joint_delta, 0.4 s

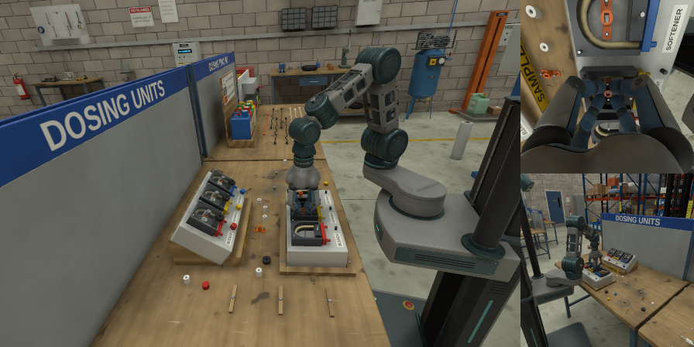R joints 50 -91 10 119 0 51 -105, 412 87 106, 0 0 -100, -83 56 0, 17, tips 0 -16 158, 18 0 157, 0 20 157, -18 0 157. Torso joints 580. Base. Camera 318 803 612, 27 -84 -46, -96 -28 -5

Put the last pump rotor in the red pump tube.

R494508481484500536503503t500496500i501500500m500498500r498500500 B500500500
